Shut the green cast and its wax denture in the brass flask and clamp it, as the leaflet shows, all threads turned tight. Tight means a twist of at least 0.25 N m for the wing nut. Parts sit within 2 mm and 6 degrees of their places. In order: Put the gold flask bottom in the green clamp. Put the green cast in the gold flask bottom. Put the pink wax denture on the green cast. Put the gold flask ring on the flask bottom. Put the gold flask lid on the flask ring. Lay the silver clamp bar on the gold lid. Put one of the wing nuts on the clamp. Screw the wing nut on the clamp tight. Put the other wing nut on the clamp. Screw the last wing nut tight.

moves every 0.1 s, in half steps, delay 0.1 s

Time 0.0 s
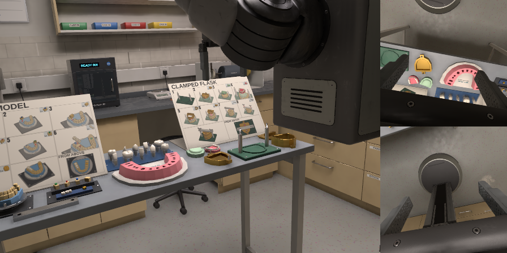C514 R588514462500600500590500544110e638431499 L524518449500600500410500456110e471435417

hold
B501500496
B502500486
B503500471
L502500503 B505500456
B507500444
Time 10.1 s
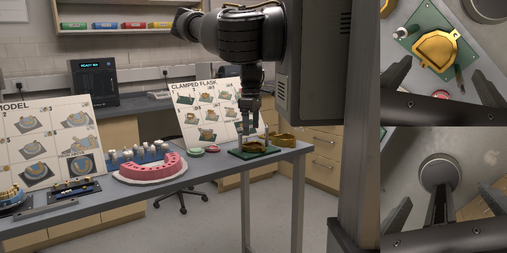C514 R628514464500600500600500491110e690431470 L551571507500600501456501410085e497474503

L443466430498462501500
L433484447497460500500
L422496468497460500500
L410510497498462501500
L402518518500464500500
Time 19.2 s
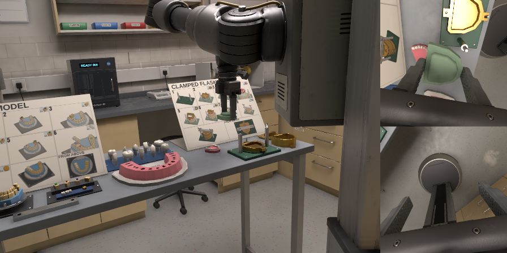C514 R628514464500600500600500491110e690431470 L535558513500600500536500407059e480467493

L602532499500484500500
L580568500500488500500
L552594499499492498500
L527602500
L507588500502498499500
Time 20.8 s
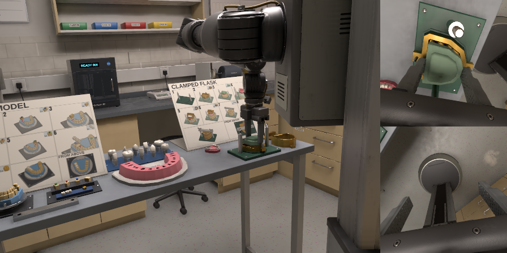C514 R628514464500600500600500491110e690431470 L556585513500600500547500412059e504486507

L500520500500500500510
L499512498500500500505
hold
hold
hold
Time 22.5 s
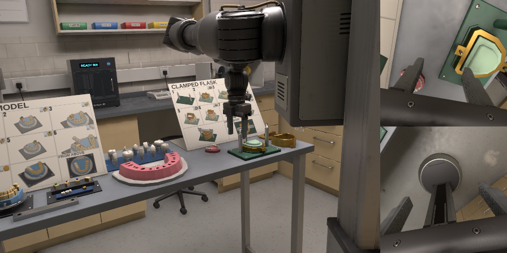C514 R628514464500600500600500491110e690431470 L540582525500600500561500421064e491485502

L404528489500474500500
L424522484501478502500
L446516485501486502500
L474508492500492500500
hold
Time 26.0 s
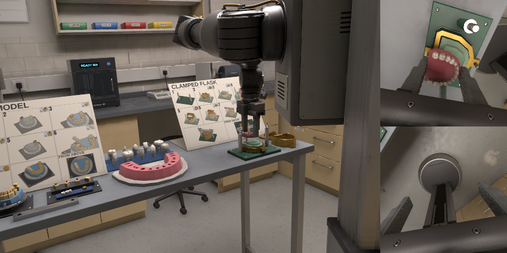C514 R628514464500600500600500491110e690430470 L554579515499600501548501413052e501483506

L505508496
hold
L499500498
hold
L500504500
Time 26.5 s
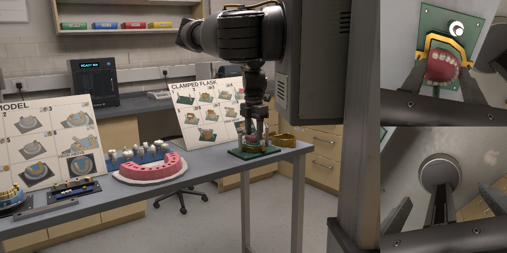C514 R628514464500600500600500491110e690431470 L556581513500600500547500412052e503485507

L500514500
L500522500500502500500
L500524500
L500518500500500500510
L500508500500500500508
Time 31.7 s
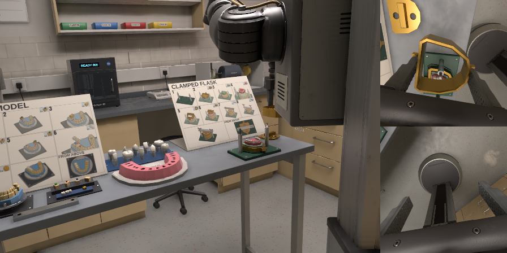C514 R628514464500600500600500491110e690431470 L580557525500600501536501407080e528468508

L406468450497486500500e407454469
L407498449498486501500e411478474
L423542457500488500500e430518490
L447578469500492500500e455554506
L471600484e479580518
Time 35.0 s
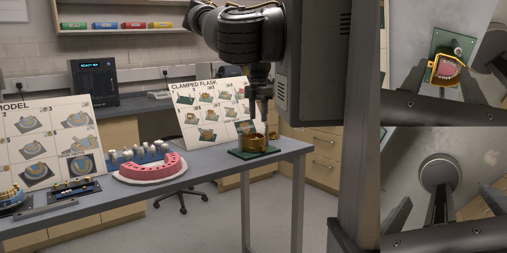C514 R628514464500600500600500491110e690431470 L565565528500600500549500413039e514470507

L552518591500496500500
L551532589502496499500
L549546586502496499500
L546556583503496500500
L542566573
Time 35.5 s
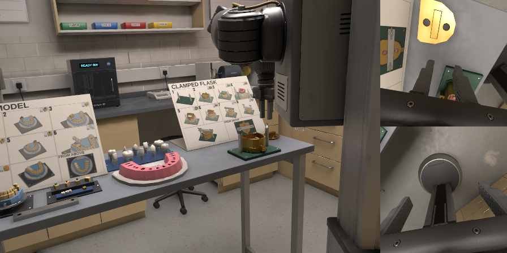C514 R628514464500600500600500491110e690431470 L577572547500600499552499414032e532477510

L537572563503498500500
L524564542
L510552520
L502530506
L500514500
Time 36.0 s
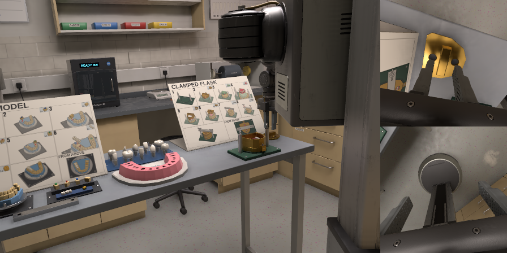C514 R628514464500600500600500491110e690431470 L583587558500600500553500415032e552494508

L500502500
hold
hold
L500510500
L500522500
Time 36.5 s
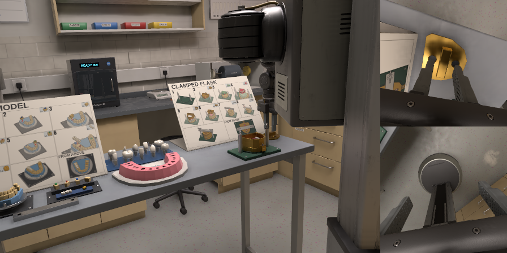C514 R628514464500600500600500491110e690431470 L583587559500600500553500415032e552495508

L499528498
L500526500500500500468
L500518500
hold
L500500500
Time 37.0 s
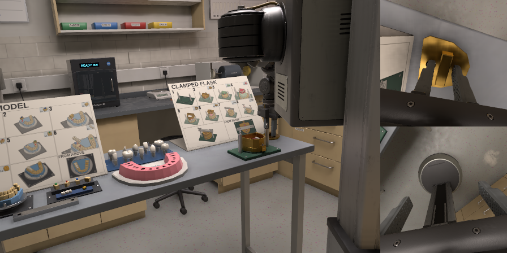C514 R628514464500600500600500491110e690431470 L583593558500600500553500415022e554499508

hold
hold
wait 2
L495476494
L491452484
L478424467
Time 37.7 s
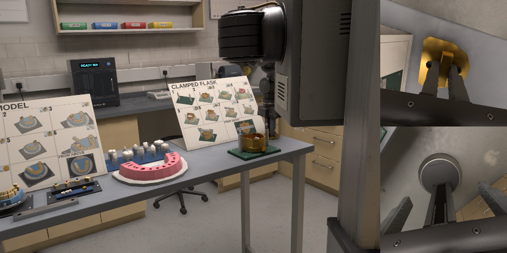C514 R628514464500600500600500491110e690431470 L583591558500600500553500415016e553498508

L468412444500502500500
L459404431500504500500
L458408427
L456416423497504500500
L454422422
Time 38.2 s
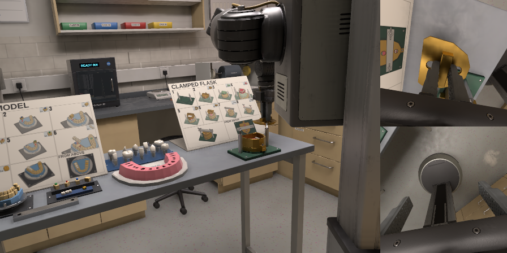C514 R628514464500600500600500491110e690431470 L573568542500600501551501414016e526476509

L450432415498504501500
L446444411500504500500e418448474
L443470403498504501500e425458473
L444498405498504501500e433478477
L457544425e452518493
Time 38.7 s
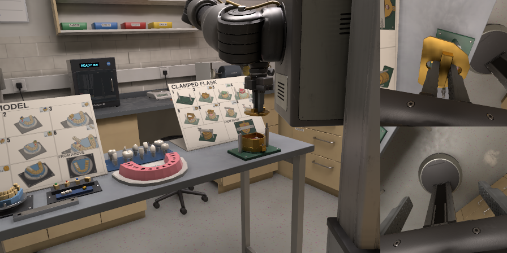C514 R628514464500600500600500491110e690431470 L561558522500600501548501412016e510466505

L473576453497502500500e475548506
L486582478
L495560494
L500530497e495534506
Le497520502
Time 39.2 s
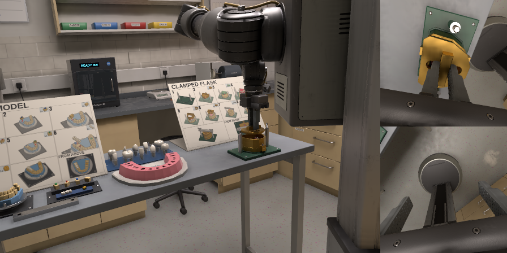C514 R628514465500600500600500491110e690431470 L556573514500600499547500412016e503474505

L500498497
hold
hold
L500506500
L500512500
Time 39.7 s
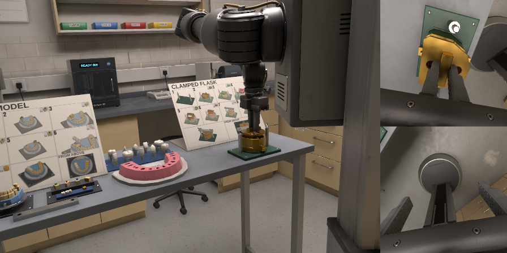C514 R628514464500600500600500491110e690431470 L556574514500600500547500412016e503477506

L500518497
L502518499502502499512
L502512499
hold
hold
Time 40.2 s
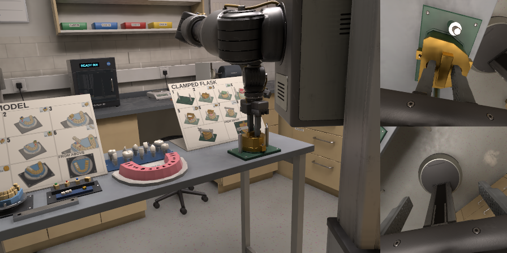C514 R628514464500600500600500491110e690431470 L556578514500600500546500411028e503480506

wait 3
L496478501500498500500
L489458506500492500508
L462460523500474500500
L430480537500454500500e445484476
L401494531500438500500
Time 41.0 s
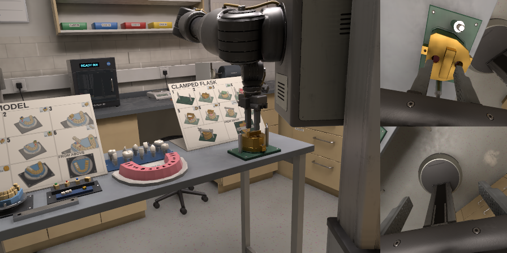C514 R628514464500600500600500491110e690431470 L554572515500600501552500415036e500476505

L393500510500434500500
L397502479500438500500
L410502460500446500500
L429500455501458502500
L451500464500470503500
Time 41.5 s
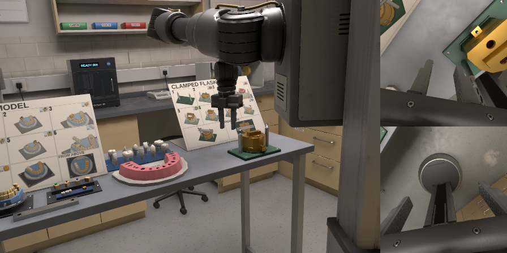C514 R627514464500600500600500491110e690431470 L530572516501600501588500452036e479477494

L476500481
hold
L500500500500500500500
hold
hold
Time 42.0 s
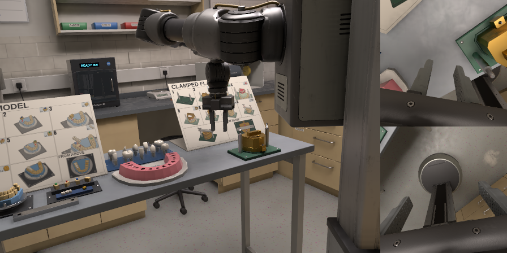C514 R628514464500600500600500491110e690431470 L523572511500600500593501464036e472478490

B497500505
B490500517
L499498498 B480499535
R495498494 L495498494 B471499552
L493496490 B465498564
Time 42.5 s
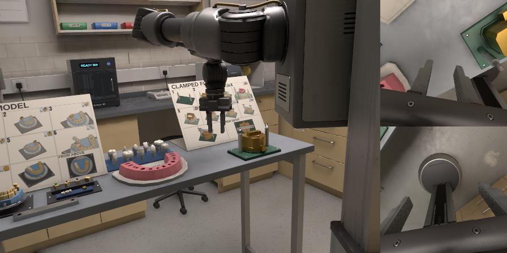C514 R625514463500600499600500495110e686431470 L518572505499600500595501468036e468478481

B462498567
L498498497500498500500 B463498566
B468498556
L505500504 B476499542
B486499523
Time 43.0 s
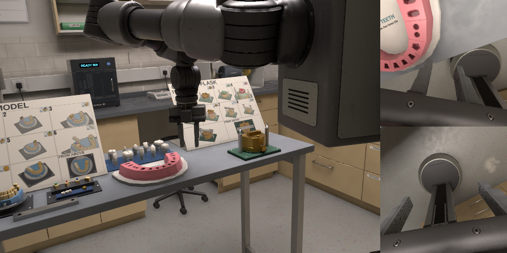C514 R607514447500600500598500520110e664431471 L493571462500600501600500493036e450478425

L503502508
R503502508
L503502508
L501500502500502500500
hold
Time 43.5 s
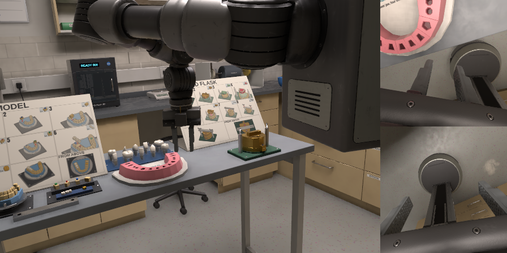C514 R606514447500600500598500522110e663431470 L492572459500600500600500495036e450478423

L499498496
hold
hold
hold
hold
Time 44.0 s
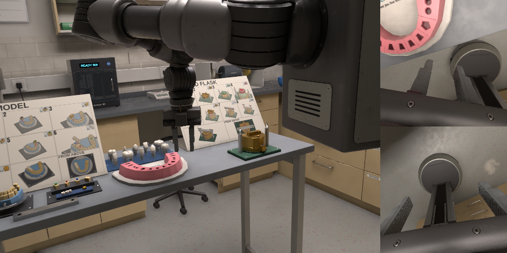C514 R606514446500600500598500522110e664431470 L492572458500600500600500494036e450478423

hold
L477504490500484500500
L453510480500468500500
L423516467500450500500
L406518460500440500500
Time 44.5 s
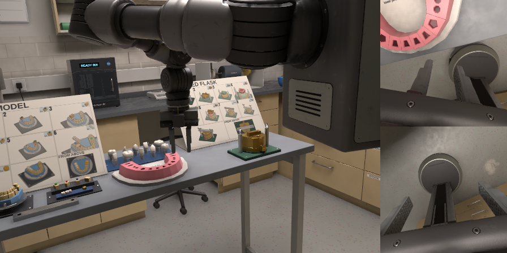C514 R606514446500600500598500522110e664431470 L488572457500600500600500504036e447479419

L397520455500432500500
L395522456500430500500
L399522458500430500500e468518414
L396520458501430502500e476514421
L397518459501432502500
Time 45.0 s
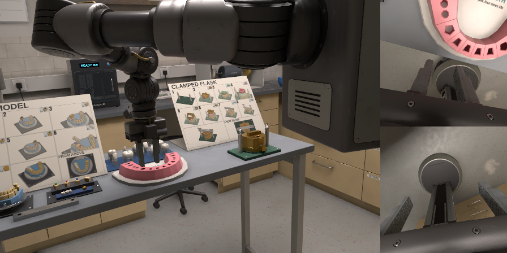C514 R606514446500600500598500522110e664431470 L464578447500600500583500556036e437485398

L396520458501432502500
L398522456500432500500
L396520458500432500500
L396520458500430500500
L399520458501430502500
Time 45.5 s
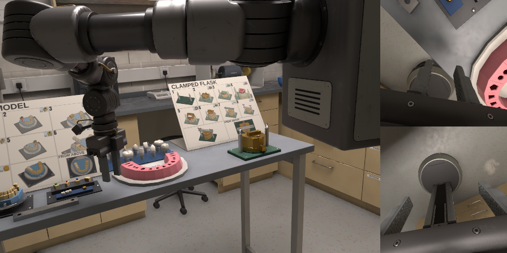C514 R606514446500600500598500522110e663431471 L438583437500600500537499593036e433489381

L399520458500432503500
L396520458498432501500
L397520459500432500500
L401518461501434502500
L417516465501444502500
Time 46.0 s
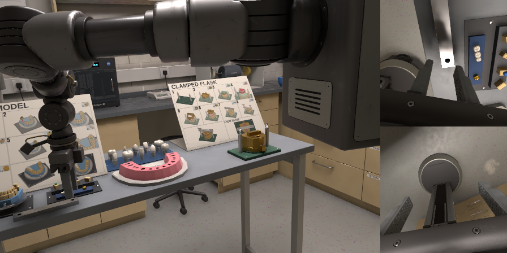C514 R606514446500600500598500522110e663431471 L410588425500600500473500596036e433494375

L439510475501460502500
L468506487498478501500
hold
hold
L501498502501500502500
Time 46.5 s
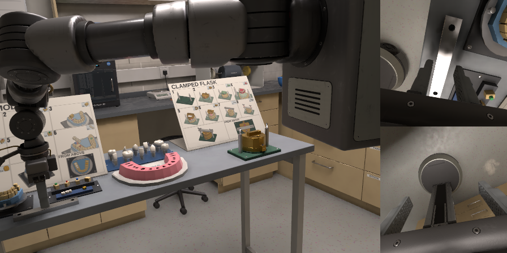C514 R606514446500600500598500522110e663430471 L399590421500600500450500587036e433495377

hold
hold
L503510500
L504518499499500498500
L504524499
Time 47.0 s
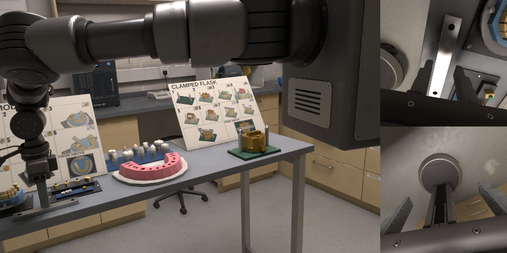C514 R606514446500600500598500522110e663431471 L400591421499600501450499587036e433495377

L503522500500500500464
L502516499
hold
L500502500
hold
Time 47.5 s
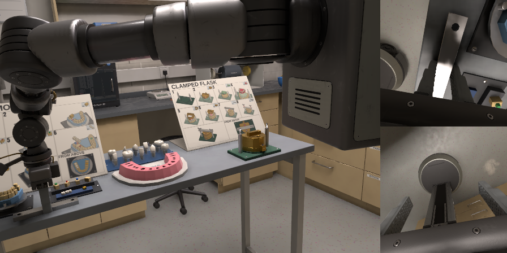C514 R606514446500600500598500522110e663430471 L400595421500600500450500587024e433496378

hold
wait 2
L509482506
L525464514
L555454534
L583456548
